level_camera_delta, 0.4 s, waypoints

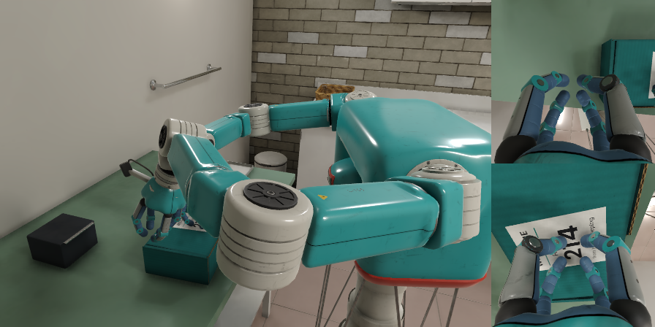R -113 515 805, 0 100 0, 42 1 -91, 28, tips 0 -20 123, 22 0 123, 0 22 123, -21 0 123. L -179 409 599, -34 94 8, -46 -24 85, 18, tips 0 16 123, 16 0 123, 0 -16 123, -15 0 124. Base. Camera 605, 1 40 92, 100 -2 0

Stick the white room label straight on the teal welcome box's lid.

R470502516500492500502t500498501i500500500m500500500r497500501 L499501500500500500501t500500500i501500500m500499500r499500500 B499500500
